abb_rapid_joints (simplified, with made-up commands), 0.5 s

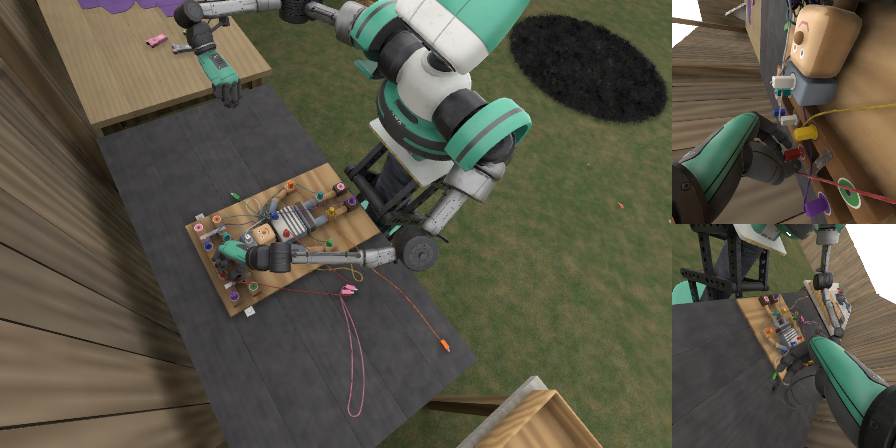R joints 75 72 -60 86 122 -95 -99, 454 -345 224, 19 8 -98, -39 92 0, 11, tips 22 31 124, 21 63 126, 5 50 120, -9 33 67, -20 34 60. L joints 53 19 -49 65 65 -39 -83, 680 46 52, 70 2 -71, -2 100 1, 11, tips 23 -27 125, 22 -62 126, 5 -43 116, -9 -33 67, -20 -34 60. Torso joints 281. Base. Camera 671 409 928, -34 -33 -88, -83 55 12
T_ROB_R: MoveAbsJ [74.9,71.8,-60.1,86.1,121.8,-95.2,-99.4], v10, fine, tool0;
T_ROB_R: g_MoveTo 11.0;
T_ROB_R: Set_thumb [22.1,30.8,124.5];
T_ROB_R: Set_index [21.1,63.3,125.8];
T_ROB_R: Set_middle [4.8,50.4,119.9];
T_ROB_R: Set_ring [-9.1,32.6,66.9];
T_ROB_R: Set_little [-19.7,34.1,60.1];
T_ROB_L: MoveAbsJ [53.1,19.0,-48.8,65.0,64.7,-39.3,-83.5], v10, fine, tool0;
T_ROB_L: g_MoveTo 10.6;
T_ROB_L: Set_thumb [23.2,-26.9,125.1];
T_ROB_L: Set_index [21.8,-61.9,126.1];
T_ROB_L: Set_middle [4.9,-43.2,115.7];
T_ROB_L: Set_ring [-8.9,-32.9,66.9];
T_ROB_L: Set_little [-19.7,-34.5,60.2];
Set_torso [280.7];
Set_base [0.0,0.0,0.0];

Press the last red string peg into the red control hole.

T_ROB_R: MoveAbsJ [75.0,71.5,-60.2,85.8,121.7,-95.3,-99.4], v10, fine, tool0;
T_ROB_R: g_MoveTo 11.3;
T_ROB_R: Set_thumb [22.0,30.9,124.5];
T_ROB_R: Set_middle [4.7,50.2,120.3];
T_ROB_R: Set_ring [-9.4,32.5,66.8];
T_ROB_R: Set_little [-19.1,34.2,60.2];
T_ROB_L: MoveAbsJ [53.0,18.0,-48.9,62.7,65.5,-38.5,-85.2], v20, fine, tool0;
T_ROB_L: g_MoveTo 13.6;
T_ROB_L: Set_thumb [23.5,-26.9,125.1];
T_ROB_L: Set_index [21.8,-62.7,126.1];
T_ROB_L: Set_middle [5.1,-50.8,120.1];
T_ROB_L: Set_ring [-8.8,-32.9,67.5];
T_ROB_L: Set_little [-19.1,-34.5,60.2];
